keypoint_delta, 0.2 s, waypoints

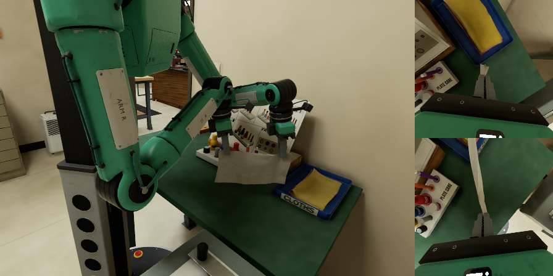R 83 319 678, 22 98 0, 3 -1 -100, 2. L 272 319 682, 22 98 1, 2 0 -100, 2. Base. Camera 507, 2 38 93, 100 -6 0

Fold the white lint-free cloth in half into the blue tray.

R531501472500500503504500512 L528501497507498512502498503 B500500500
